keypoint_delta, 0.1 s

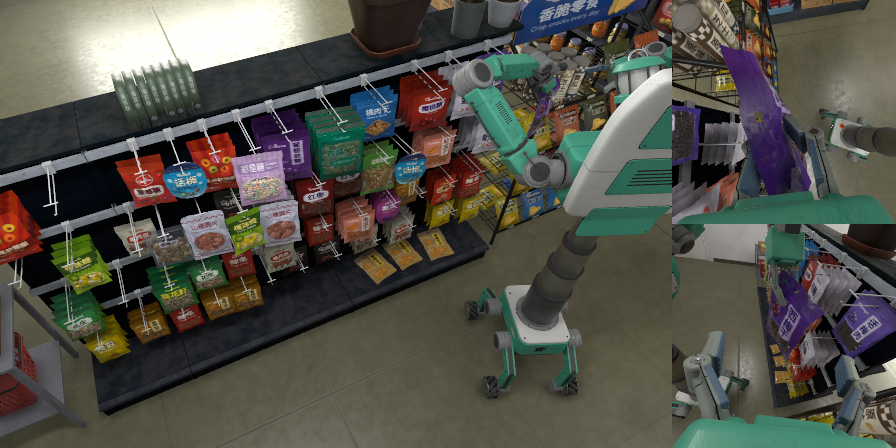R 995 1046 1617, -90 42 -11, -12 0 99, 116. L 820 1099 1594, 48 82 30, 52 0 -85, 2. Base. Camera 2389, -1 76 65, 100 2 0

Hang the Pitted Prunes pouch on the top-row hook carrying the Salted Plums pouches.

R500500499 L499499499499501504504501497 B506488500
